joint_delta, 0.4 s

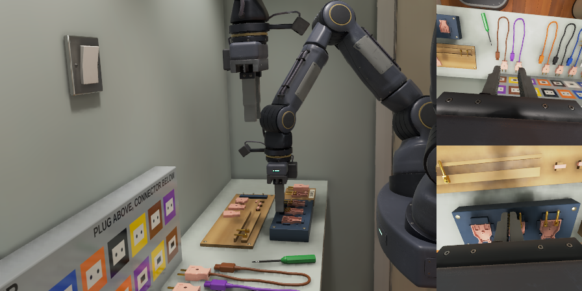R joints -18 42 6 109 -34 43 50, 411 -55 51, 0 0 -100, 1 -100 0, 2. L joints -15 7 -9 87 -19 88 7, 413 270 326, -1 0 -100, 0 100 0, 30. Torso joints 514. Base. Camera 269 1054 417, 25 -95 -18, -97 -25 -5

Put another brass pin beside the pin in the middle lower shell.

R500500500500500500500515 B500500500
